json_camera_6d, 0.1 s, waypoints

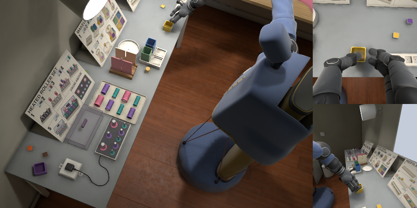R 111 -582 2094, -57 18 80, 38 -80 46, 18, tips 0 -21 176, 15 19 178, -15 20 178. Base. Camera 1680, 10 -45 -89
{"arm": {"position": [0.111, -0.582, 2.094], "rotation": [-0.725, -0.568, -0.390, 0.383, -0.803, 0.458], "gripper": 0.018, "thumb": [0.000, -0.021, 0.176], "index": [0.015, 0.019, 0.178], "middle": [-0.015, 0.020, 0.178]}, "base": [0.000, 0.000, 0.000]}

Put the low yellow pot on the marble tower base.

{"arm": {"position": [0.103, -0.575, 2.116], "rotation": [-0.722, -0.569, -0.394, 0.384, -0.803, 0.456], "gripper": 0.017, "thumb": [0.000, -0.021, 0.176], "index": [0.015, 0.019, 0.178], "middle": [-0.015, 0.019, 0.178]}, "base": [0.000, 0.000, 0.000]}
